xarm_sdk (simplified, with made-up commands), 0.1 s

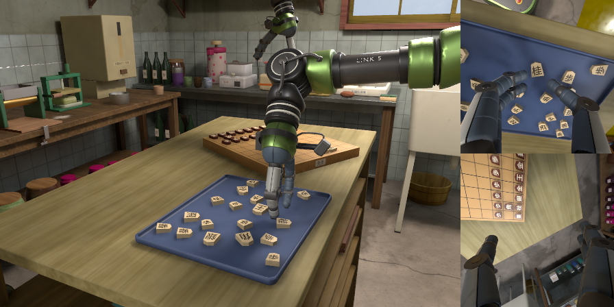R 745 -199 250, 26 0 -96, 96 -11 26, 126, tips 0 -75 146, 12 74 147, -12 74 147. L 393 365 46, -1 1 -100, -30 95 1, 30, tips 0 24 146, 12 -23 146, -12 -23 147. Base. Camera 81 911 349, 58 -75 -31, -79 -61 -1
right.set_servo_cartesian([744.6, -199.1, 250.0, 164.7, -1.9, 84.0])
right.set_gripper_position(850)
right.move_thumb(0.0, -74.9, 145.6)
right.move_index(11.5, 73.7, 146.7)
right.move_middle(-11.5, 73.7, 146.7)
left.set_servo_cartesian([392.9, 365.3, 46.0, 179.5, -0.2, -162.7])
left.set_gripper_position(205)
left.move_thumb(0.0, 24.4, 145.5)
left.move_index(11.5, -23.1, 146.4)
left.move_middle(-11.5, -23.3, 146.6)
base.move(0.0, 0.0, 0.0)

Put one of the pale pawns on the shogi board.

right.set_servo_cartesian([744.5, -199.2, 249.9, 164.8, -1.8, 84.0])
left.set_servo_cartesian([386.1, 413.6, 42.2, 180.0, 0.6, -155.5])
left.set_gripper_position(206)
left.move_index(11.5, -22.5, 146.8)
left.move_middle(-11.5, -22.7, 146.6)
base.move(0.0, -0.1, 0.0)
